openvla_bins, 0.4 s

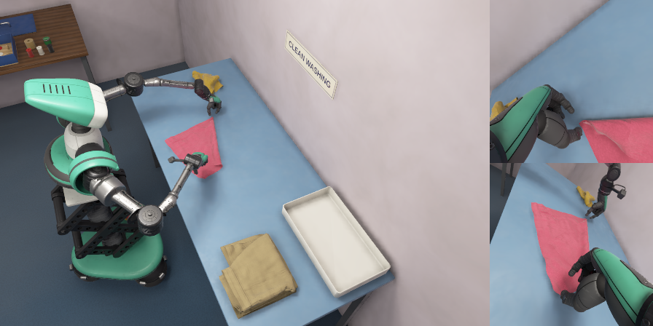R -234 27 1832, -2 60 80, 8 -79 60, 17, tips 15 25 124, 15 70 125, 6 43 74, -10 40 66, -22 39 59. L -182 -290 2145, -17 70 69, -80 31 -51, 17, tips 15 -25 125, 15 -69 126, 7 -44 75, -10 -40 66, -22 -39 59. Base. Camera 2320, 2 -63 -77

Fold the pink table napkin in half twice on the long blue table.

127 127 130 126 115 112 46 128 128 128 128 128 128 128 128 128 128 128 128 128 128 128 118 119 105 133 148 138 45 128 128 128 128 128 128 128 128 128 128 128 128 128 128 128 128 128 128
